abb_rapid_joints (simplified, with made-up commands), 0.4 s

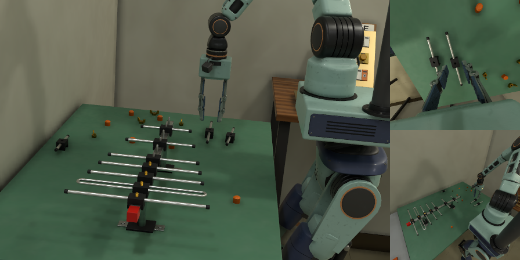R joints 75 44 42 122 -55 35 -82, 341 -253 78, 0 0 -100, 100 0 0, 42. Torso joints 398. Base. Camera 275 1578 658, 6 -94 -33, -99 -9 8
MoveAbsJ [74.7,44.1,42.0,122.4,-55.0,34.8,-82.1], v10, fine, tool0;
g_MoveTo 42.2;
Set_torso [398.1];
Set_base [0.0,0.0,0.0];

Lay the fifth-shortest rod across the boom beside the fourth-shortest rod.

MoveAbsJ [70.7,49.3,36.5,120.9,-61.4,31.0,-77.1], v150, fine, tool0;
